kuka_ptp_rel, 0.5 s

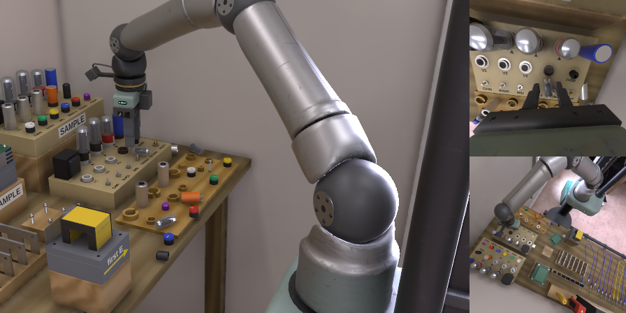R joints 42 52 20 68 -18 63 -34, 598 -339 84, 0 0 -100, 23 -97 0, 33. Torso joints 485. Camera -54 745 660, 31 -84 -44, -93 -36 3

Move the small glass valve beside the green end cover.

PTP_REL {A1 -0.34, A2 1.88, A3 -0.40, A4 0.40, A5 -0.48, A6 -2.26, A7 -0.32}
